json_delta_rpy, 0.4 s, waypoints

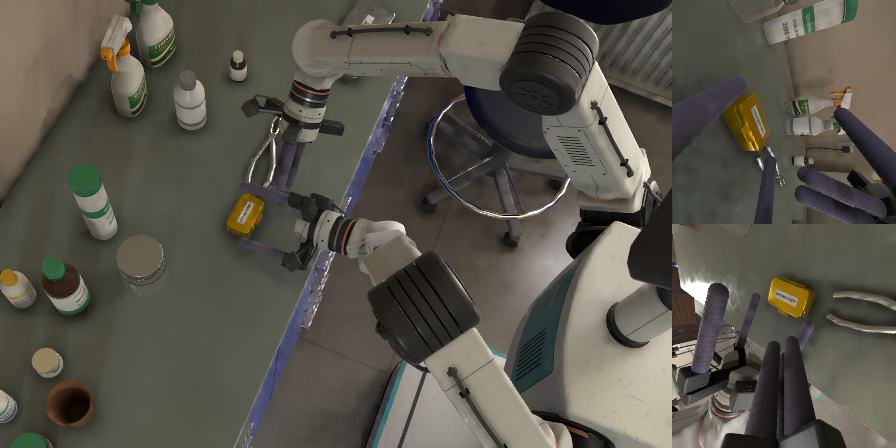R 621 -120 93, -1 60 -80, 88 -37 -29, 8. L 650 -60 71, 97 -3 -23, 23 -1 97, 116. Camera 427 485 1290, 6 -42 -90, -93 -36 11

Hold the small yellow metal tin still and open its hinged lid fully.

{"right": {"position": {"x": -5.4, "y": 29.5, "z": -35.1}, "rotation": {"roll": -1.3, "pitch": 2.5, "yaw": -5.4}, "grip": 0.00}, "left": {"position": {"x": 15.2, "y": -0.8, "z": -30.1}, "rotation": {"roll": 0.1, "pitch": 0.0, "yaw": -0.3}, "grip": 0.71}}
